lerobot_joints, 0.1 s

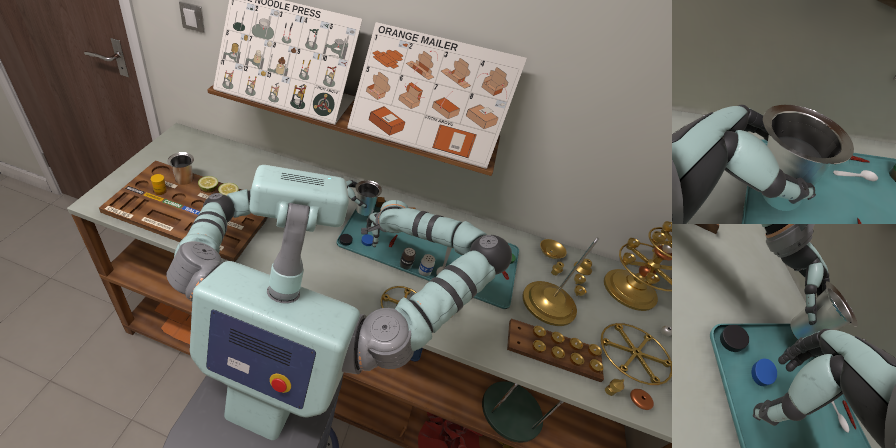R joints 119 63 -100 112 84 -52 72, 571 -86 79, -1 0 -100, 87 49 0, 53, tips 13 7 105, 18 72 106, 4 72 105. L joints 80 42 -55 88 47 -41 121, 703 -13 105, 20 -85 -48, -97 -23 0, 58, tips 12 -4 105, 17 -76 107, 3 -74 105. Torso joints 120. Base. Camera -385 -231 1056, 69 19 -70, 36 -93 9
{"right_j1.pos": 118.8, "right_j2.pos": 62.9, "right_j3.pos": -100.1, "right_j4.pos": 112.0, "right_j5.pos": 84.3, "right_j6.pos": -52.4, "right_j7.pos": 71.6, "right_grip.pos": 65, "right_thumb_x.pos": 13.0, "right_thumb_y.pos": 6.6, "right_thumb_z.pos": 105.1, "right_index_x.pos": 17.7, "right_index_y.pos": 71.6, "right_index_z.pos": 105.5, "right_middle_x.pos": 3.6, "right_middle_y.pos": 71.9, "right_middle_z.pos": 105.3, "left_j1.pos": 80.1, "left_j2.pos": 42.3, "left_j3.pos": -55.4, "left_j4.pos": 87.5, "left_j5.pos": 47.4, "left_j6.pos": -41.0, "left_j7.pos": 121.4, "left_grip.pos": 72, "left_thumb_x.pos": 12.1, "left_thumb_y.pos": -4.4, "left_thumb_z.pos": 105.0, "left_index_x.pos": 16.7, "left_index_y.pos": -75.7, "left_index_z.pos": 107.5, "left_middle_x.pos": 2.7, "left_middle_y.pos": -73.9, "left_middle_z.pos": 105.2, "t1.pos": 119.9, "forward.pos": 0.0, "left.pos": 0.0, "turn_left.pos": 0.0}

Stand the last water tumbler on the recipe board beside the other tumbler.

{"right_j1.pos": 116.4, "right_j2.pos": 57.6, "right_j3.pos": -99.7, "right_j4.pos": 103.6, "right_j5.pos": 84.5, "right_j6.pos": -49.9, "right_j7.pos": 67.1, "right_grip.pos": 65, "right_thumb_x.pos": 13.1, "right_thumb_y.pos": 6.4, "right_thumb_z.pos": 105.1, "right_index_x.pos": 17.6, "right_index_y.pos": 71.8, "right_index_z.pos": 105.5, "right_middle_x.pos": 3.6, "right_middle_y.pos": 72.6, "right_middle_z.pos": 105.2, "left_j1.pos": 78.7, "left_j2.pos": 48.9, "left_j3.pos": -53.1, "left_j4.pos": 95.7, "left_j5.pos": 47.6, "left_j6.pos": -46.8, "left_j7.pos": 127.8, "left_grip.pos": 54, "left_thumb_x.pos": 13.8, "left_thumb_y.pos": -32.2, "left_thumb_z.pos": 101.2, "left_index_x.pos": 17.0, "left_index_y.pos": -64.2, "left_index_z.pos": 108.1, "left_middle_x.pos": 3.4, "left_middle_y.pos": -59.4, "left_middle_z.pos": 103.1, "t1.pos": 119.6, "forward.pos": 0.0, "left.pos": 0.0, "turn_left.pos": 0.0}
